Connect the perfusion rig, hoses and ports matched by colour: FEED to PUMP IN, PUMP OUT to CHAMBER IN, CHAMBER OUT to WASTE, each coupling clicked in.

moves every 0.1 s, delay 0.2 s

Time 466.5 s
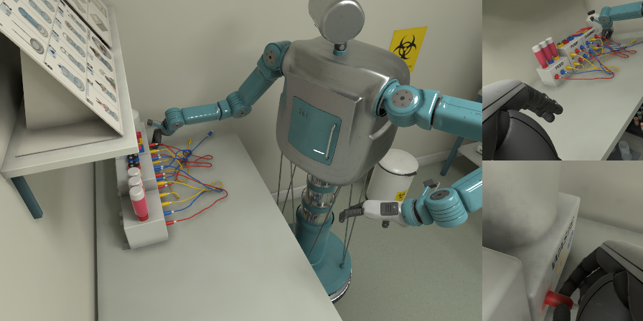C539 R404732554456585469474521594000t515536606i518558609m506545563e499688573 L586681407491593537598515487096t515512623i521394624m504394625e673616413

Rt506523484i506476482m500501498
Rt505519488i505479486
Rt503513493i503486492
R499500499t501504498i501495498m500499501
R498501499t499500500i500501500m500499502
Rt500499500
R500500500t500498500i500502500
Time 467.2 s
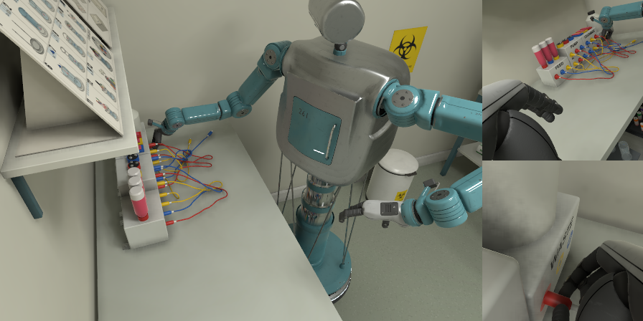C539 R404732554457585469474521594002t515535606i518558609m506545562e499688573 L586681407491593537598515487096t515512623i521394624m504394625e673616413

R504497501t501497500i500502500
R510493503500498500500t501494501i499506499m500499502
R516487505500493500500t501494501i499507499m500499506e513499522
R520483507500486500500t501497500i499505499m500498507e517496533
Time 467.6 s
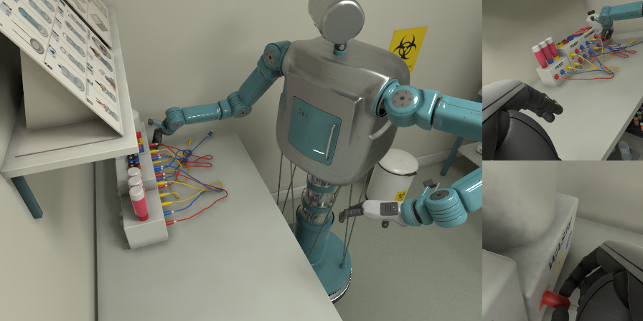C539 R406731554457585468473521594007t515531606i518562609m506544563e501688575 L586681407491593537598515487096t515512623i521394624m504394625e673616413

R522483507501476500500t502500500i500501500m500499507e521490543
R524487506501467500500m500500505
R525490504501462500500i500499500m500501504
R526493503500460500500
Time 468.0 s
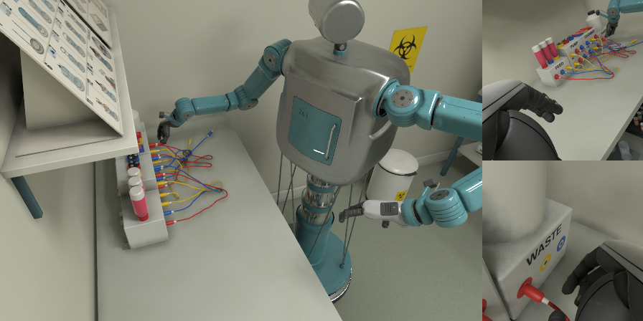C539 R415724556469585458444520581011t517528607i517566608m506543572e509685591 L586681407491593537598515487096t515512623i521394624m504394625e673616413

R525495503500459500500
R525495503500459501500e507459541
R525495503500459501500e500456535
R525495502500459501500e495458527
